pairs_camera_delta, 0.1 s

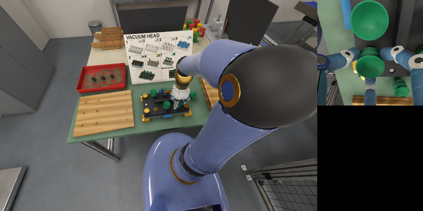R 103 -11 660, 0 54 84, 38 -78 49, 34, tips 0 -25 147, 22 12 146, -22 13 147. Base. Head -9 57. Camera 635, 0 -54 -84

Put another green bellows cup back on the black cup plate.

position x=+0 y=+0 z=+0 grip=-16 thumb thumb_x=+0 thumb_y=+23 thumb_z=-11 index index_x=-27 index_y=-16 index_z=-16 middle middle_x=+28 middle_y=-17 middle_z=-17 | base forward=+0 left=+0 turn_left=+0.0 | head pan=+0.0 tilt=-0.1
